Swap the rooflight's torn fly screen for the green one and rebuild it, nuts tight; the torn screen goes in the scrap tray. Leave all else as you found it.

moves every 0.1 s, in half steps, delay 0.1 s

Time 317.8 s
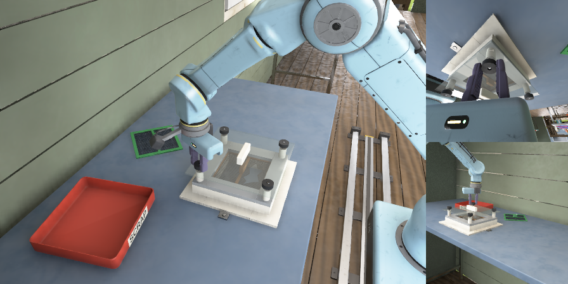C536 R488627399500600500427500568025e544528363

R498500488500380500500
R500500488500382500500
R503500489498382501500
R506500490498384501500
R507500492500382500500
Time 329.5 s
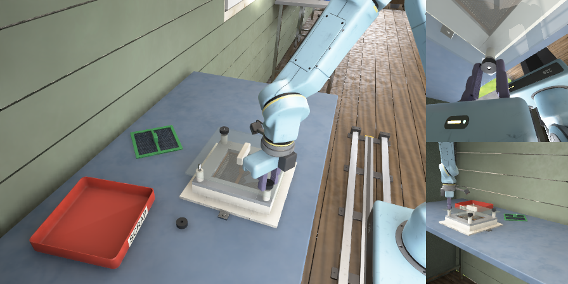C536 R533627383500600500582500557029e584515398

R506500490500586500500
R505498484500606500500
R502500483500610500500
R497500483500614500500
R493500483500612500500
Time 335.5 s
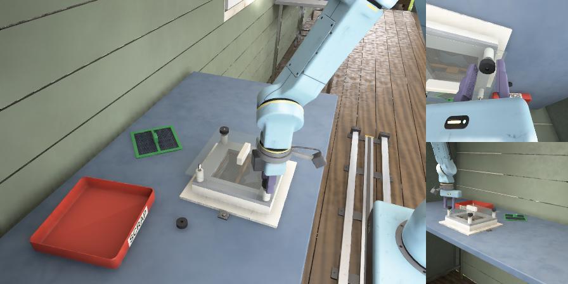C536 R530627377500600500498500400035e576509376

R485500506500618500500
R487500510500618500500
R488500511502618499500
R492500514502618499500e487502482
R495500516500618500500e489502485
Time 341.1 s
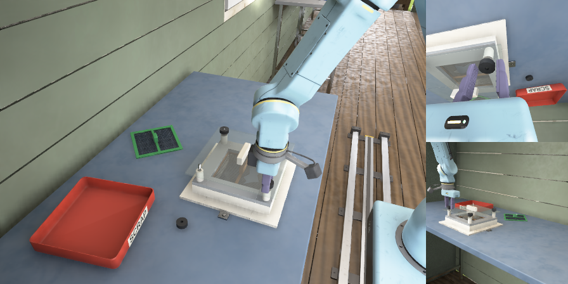C536 R528627377500600500457500410035e574508372

R490500515500618500500
R492500514500618500500e488502484
R497500515500616500500
R501500518500618500500
R504500516500618500500
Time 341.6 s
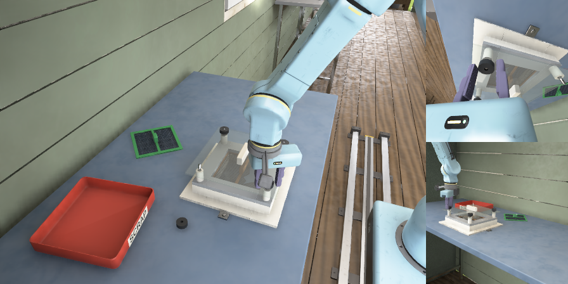C536 R526627381500600500400500498035e570509366

R508500514499618498500
R511500512499618498500
R512500509502604499465
R510500501502558499500
R503500494500502500500
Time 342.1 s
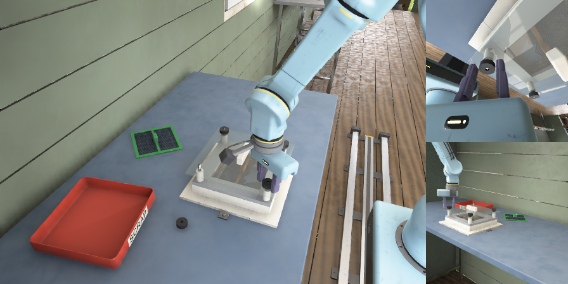C536 R528627385500600500451500587033e568509359

R494500494498442501500
R491500492500400500500
R492500491500384500500
R494500490498380501500
R496500489498380501500e515498535
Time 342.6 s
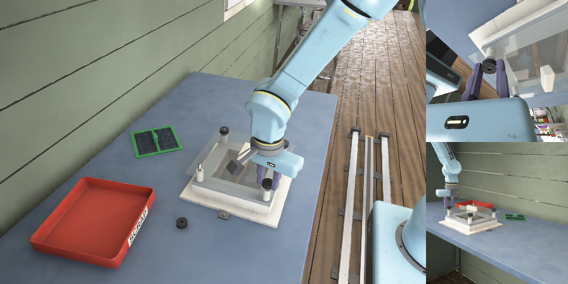C536 R527627382500600500413500549025e569509362

R499500489498382501500
R501500490498382501500
R504500491500382500500
R507500492500382500500
R508500493498382501500
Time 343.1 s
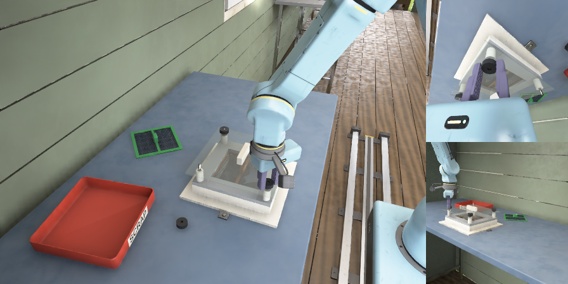C536 R528627379500600500417500444025e573508369

R509500495498382501500
R511500499500382500500
R510500501498380501500
R509500504498382501500e520504539
R508500507498382501500e519506542
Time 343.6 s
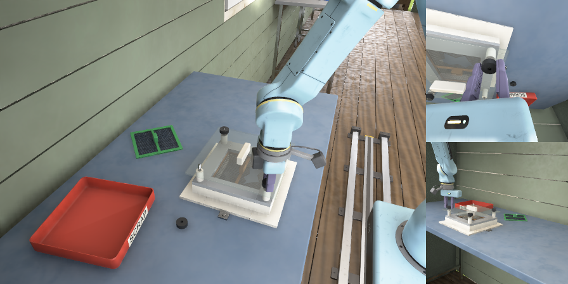C536 R531627378500600500514500401025e577509377

R508500509498382501500e519508542
R506500510498384501500e519508542
R504498511498388501500e519510542
R501498511498388501500e518512545
R500496512497388499500
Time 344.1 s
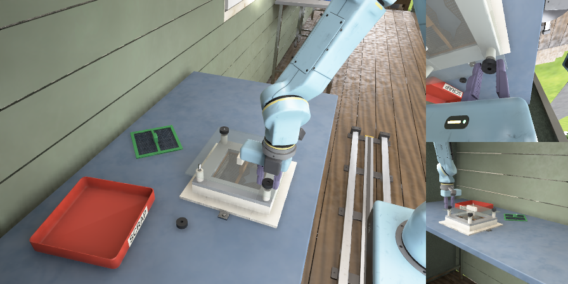C536 R533627380500600501594500467025e582510387

R497496511497390499500
R495498512498394501500
R498500508500428500500
R499500503500472500500
hold
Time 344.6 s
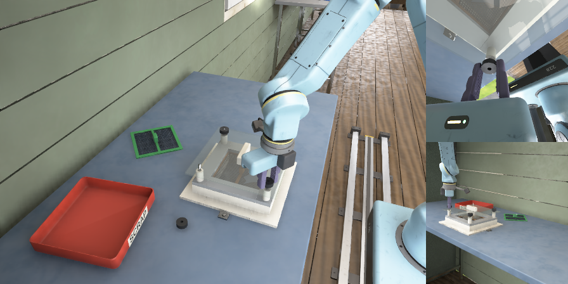C536 R533626383500600500583500556025e585514398

hold
R500476500
R499452498500504500500
R496442489500526500500
R488448479500550500500
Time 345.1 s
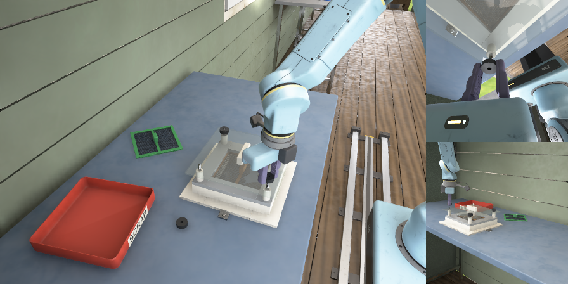C536 R532621383499600500582500557025e589512396

R482468469500574500500
R480490461499590498500
R476500458500598500500
R477500460502598499500
R479498459502598499500
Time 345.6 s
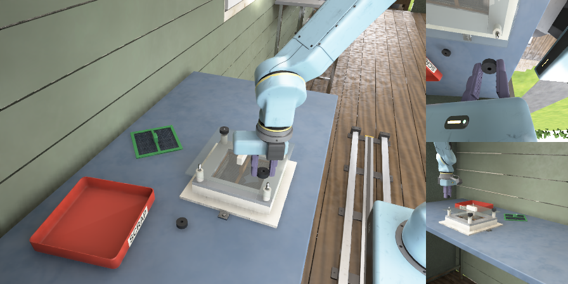C536 R528614374500600500599500490025e587507383

R477500460500598500500
R477500460501596502500e477500467
R477500460502598499500e478500469
R479502459500598500500
R479510459500594500500
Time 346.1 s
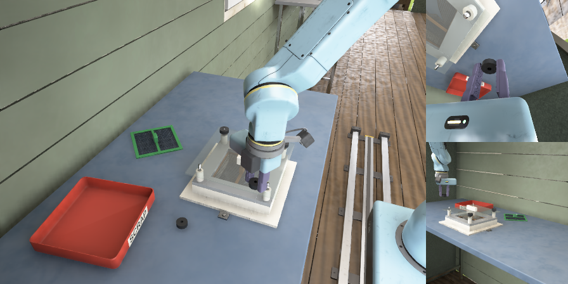C536 R522614363500600500552500415025e580506373

R478518462500592500500
R479540466500584500500
R484574472502572499500
R489600481502552499500
R494608490500526500500
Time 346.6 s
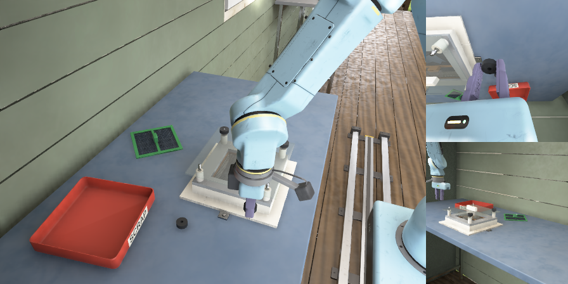C536 R517623353500600500474500403025e568510365

R500592496
R502570499500502500500
R500546500501502502500
R500530500
R500518500
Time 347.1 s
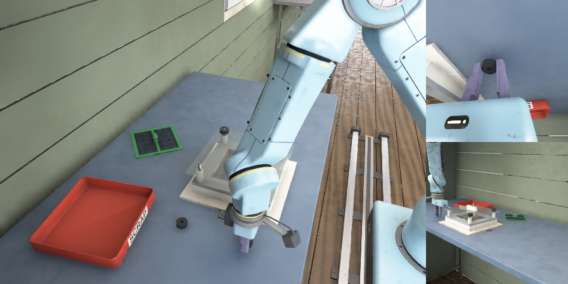C536 R516646352500600500462500407025e551521362

hold
hold
R501502502500500500510
hold
hold
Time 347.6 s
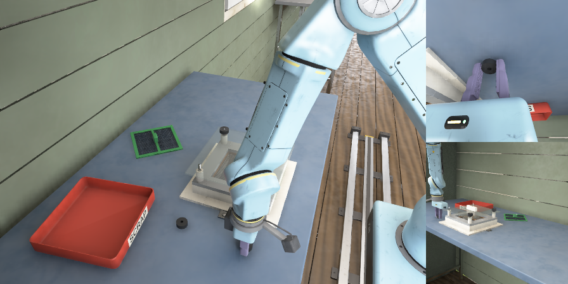C536 R516648352500600500462500407026e549522361

hold
hold
hold
R497486495
R496468493
R497442495
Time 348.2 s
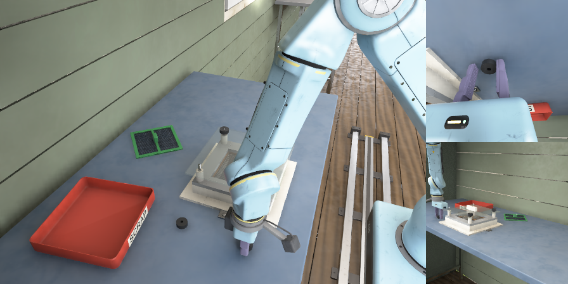C536 R516647351500600500462500407035e550522361

R499420498499500498500
R503404505499508498500e573452516
R507398517500520500500
R518408540500546500500
R528424562500574500500
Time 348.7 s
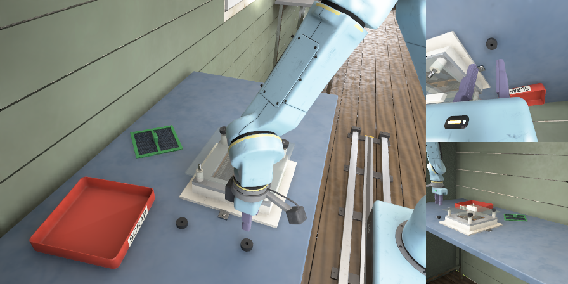C536 R516625352500600500456500410035e567510364

R535454581500596500500
R539480588500606500500
R541494592499610498500
R542500594499610498500
R539502593500608500500
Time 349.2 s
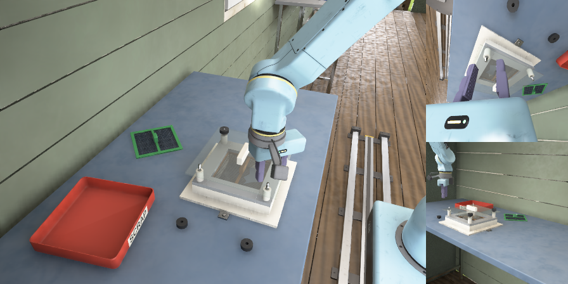C536 R526613374500600500403500476035e581504364

R541500592502608499500
R540500590502608499500
R541500592500610500500
R541500592500610500500e501504527
R540500590502608499500e498508529
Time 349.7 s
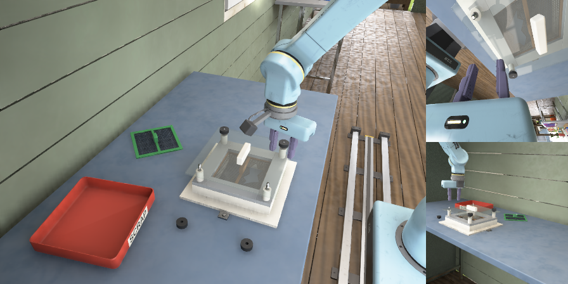C536 R536614399500600500430500572035e583504368

R540502590501606497500
R536506583500598500500
R529524567500578500500
R519546542500552500500
R508554518502524499500
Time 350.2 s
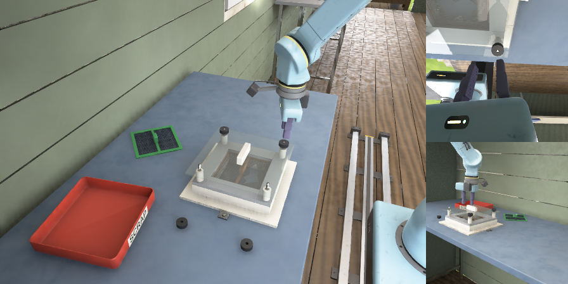C536 R546616422500600499516501599035e580507376

R503550505
R500538496500500500500
R498522492500500500465
R499510494
R498504497
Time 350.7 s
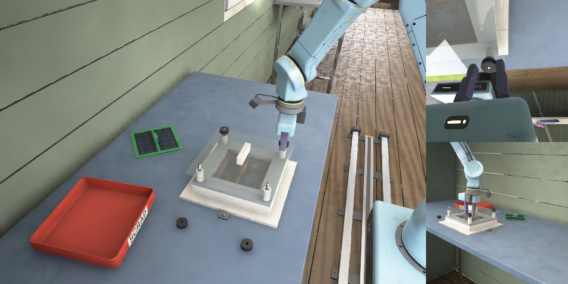C536 R547627424500600500527500596032e574512381

hold
hold
hold
hold
hold
R493504499498450501500
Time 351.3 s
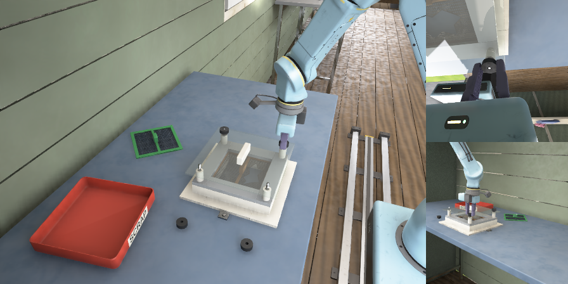C536 R547627424500600500527500596026e573512381

R489504501498402501500
R488504500498382501500
R487504498498380501500
R489504497498380501500e526502529
R490504494498382501500e527502531
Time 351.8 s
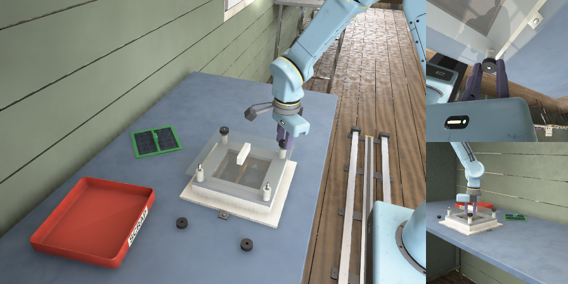C536 R545627423500600500451500587026e577512385

R492504493499382503500
R492504493501380502500
R494504494501380502500
R496504493501382502500
R497504495501382502500
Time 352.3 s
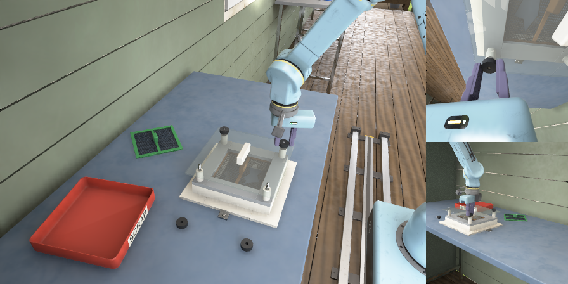C536 R543627420501600499400501497026e583512391

R500504496499380503500e529504527
R500504496499380503500
R502504496500380504500
R503504498500378504500
R504504500499380503500e535510533
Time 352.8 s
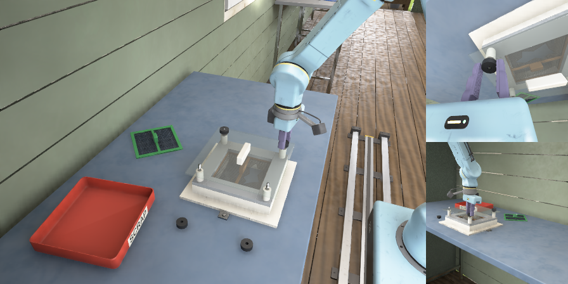C536 R545627417501600500456500410025e590512397

R504504502499382503500
R505504504498380504500
R503502505498380504500
R501502506498384504500
R502502508498388501500
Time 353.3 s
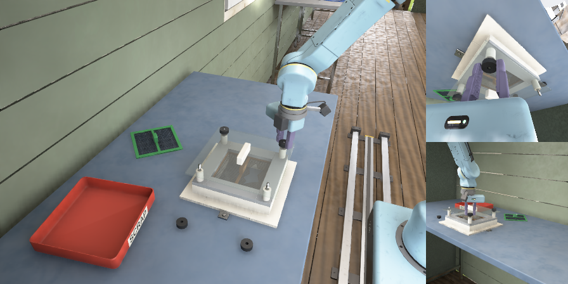C536 R548627418501600500559500419025e599514404

R500502509498390501500
R498502508498390501500e535528545
R498502508498390501500
R497502506498416501500
R497502502498458501500
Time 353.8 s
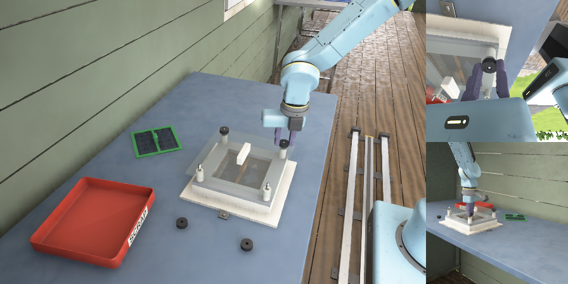C536 R549627421500600501600500507025e608519413

hold
R496502498498496501500
hold
hold
R503502501500498500510
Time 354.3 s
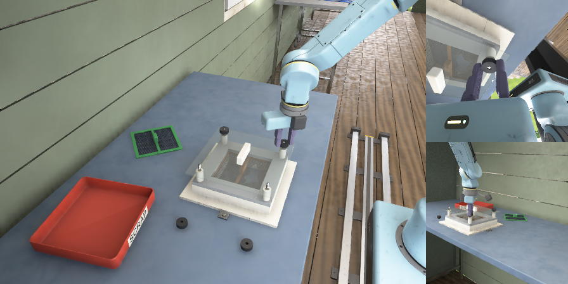C536 R549627421500600500597500525025e609521415

R505504502500506500500
R505504497498544501500e476478470
R501500490500584500500
R496496484502604499500
R497498486500608500500
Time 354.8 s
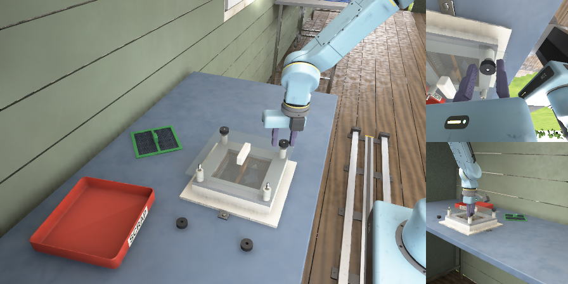C536 R550628420500600500600500494036e605517409

R493500488500608500500
R489500488500610500500
R487500489502612499500
R484500493502616499500
R482500496500618500500
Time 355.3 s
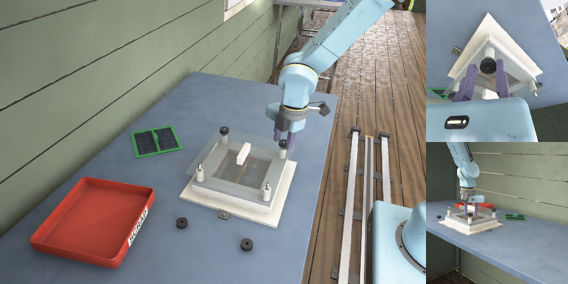C536 R548627417500600500546500411036e596512400

R484500500499618498500
R484500504499618498500
R483500507502618499500
R487500510502616499500
R489500513500618500500
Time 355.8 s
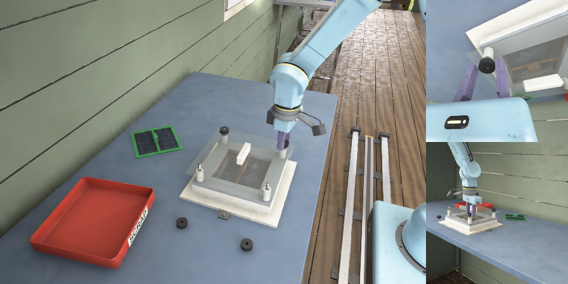C536 R543627417500600500440500420036e586511393

R493500516499620498500
R495500516499618498500
R498500517502616499500
R504500516502616499500e481504488
R508500514500616500500e484502488
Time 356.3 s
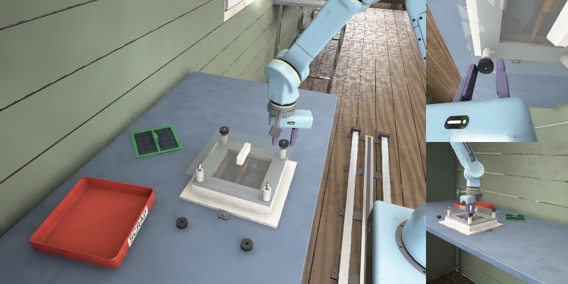C536 R542627422500600500402500518036e578512387

R511500515500618500500
R513500511499618498500
R516500507499618498500
R513500502500592500465
R506500494500544500500
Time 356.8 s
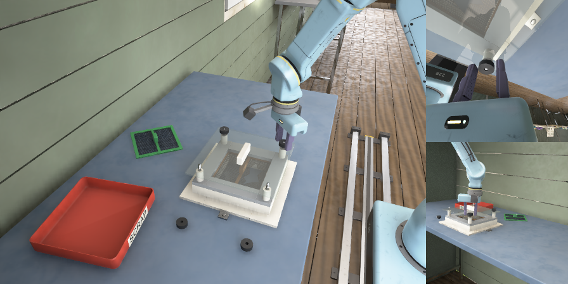C536 R545627425500600500472500596036e573512382

R501500493500484500500
R494500497501426502500
R491500496501392502500
R490500494501380502500
R492500493501378502500e528498525
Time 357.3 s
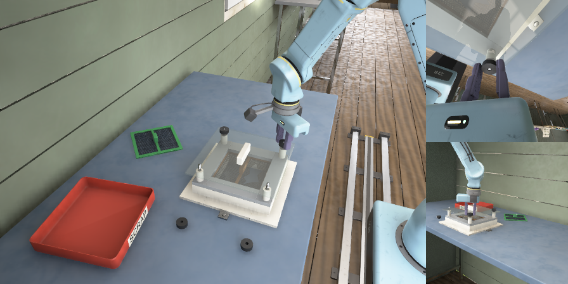C536 R544627423500600499449500586026e574512383

R493500492501378502500e531498526
R496500493501380502500
R498500492501380502500
R501500493499380503500
R502500495499378503500
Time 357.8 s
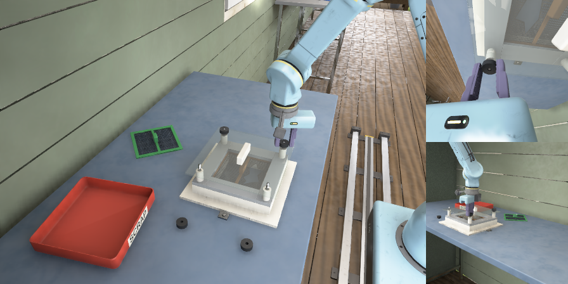C536 R543627420501600500400501492026e581511389

R502500496499378503500
R505500497500378504500
R506500499500378504500
R505500502499378503500e538506531
R506500503499380503500
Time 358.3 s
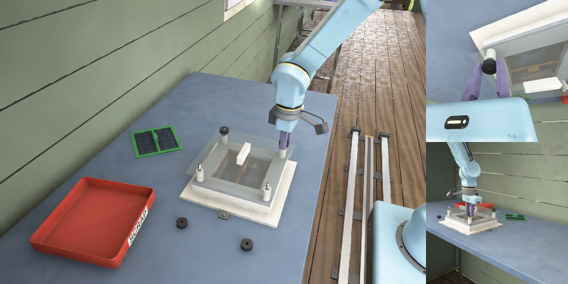C536 R546627417501600500463500407026e588511394

R506500506498378504500
R505500509498380504500
R503500510498382504500
R501500511498386501500
R501500511498386501500
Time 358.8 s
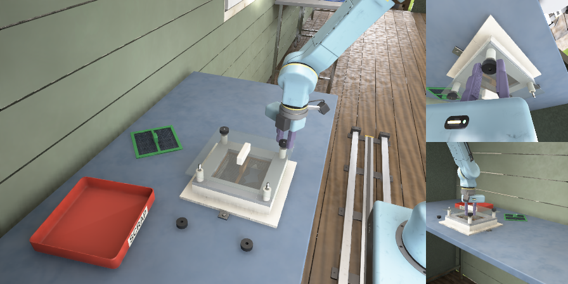C536 R549627418500600500566500425026e598513402

R500500512498384501500
R497500511498388501500e533524541
R497500511498400501510
R501500506498440501509
R504500502498488501500
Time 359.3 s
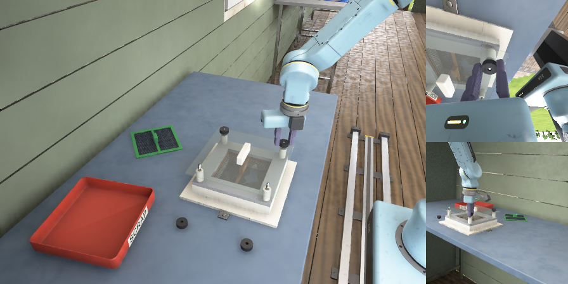C536 R549627421500600501599500516028e605518410

R503502494500544500500
R502500487500588500500
R497498483500606500500
R497500486500606500500
R492500486500608500500
